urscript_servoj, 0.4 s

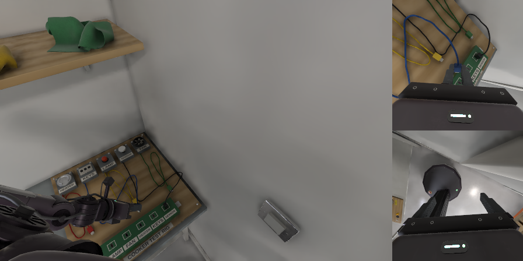R joints -59 4 2 136 -14 -77 16, 166 -217 105, 0 0 -100, 0 -100 0, 110. L joints 14 90 -86 112 15 -7 -83, 310 358 78, 53 -25 -81, 5 -94 33, 17. Torso joints 945. Base. Head 23 46. Camera 126 34 796, 64 27 -71, 39 -92 0
servoj([-1.0380, 0.0621, 0.0292, 2.3821, -0.2452, -1.3380, 0.2779]) # right
rq_move(0) # right
servoj([0.2383, 1.5704, -1.4979, 1.9543, 0.2647, -0.1153, -1.4526]) # left
rq_move(216) # left
set_torso([0.945])
set_base([0.000, 0.000, 0.0000])
set_head([0.3997, 0.7952])

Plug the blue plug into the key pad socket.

servoj([0.2041, 1.4009, -1.6835, 1.8433, 0.7246, 0.0180, -1.9723]) # left
rq_move(255) # left
set_base([0.000, 0.000, 0.0002])
